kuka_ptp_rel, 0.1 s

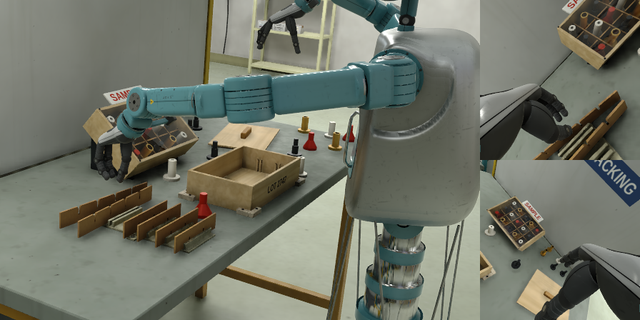R joints 134 77 -100 119 85 -81 42, 452 -350 348, 0 0 -100, 100 0 0, 96, tips 15 -12 123, 21 106 124, 4 106 125. L joints 89 40 -97 66 80 -41 16, 662 281 94, 0 0 -100, -97 26 0, 17, tips 15 -30 124, 24 -61 125, 6 -62 125. Torso joints 312. Base. Camera -40 1622 628, 27 -91 -30, -95 -31 8

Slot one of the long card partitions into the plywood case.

L: PTP_REL {A1 -0.95, A2 -0.95, A3 0.71, A4 -2.59, A5 1.93, A6 0.19, A7 -3.15}
L: GRIP(12.3)
L: SET_thumb({thumb_x 0.1, thumb_y 3.9, thumb_z 1.8})
L: SET_index({index_x 1.0, index_y -4.5, index_z 0.8})
L: SET_middle({middle_x 0.0, middle_y -2.2, middle_z 0.8})
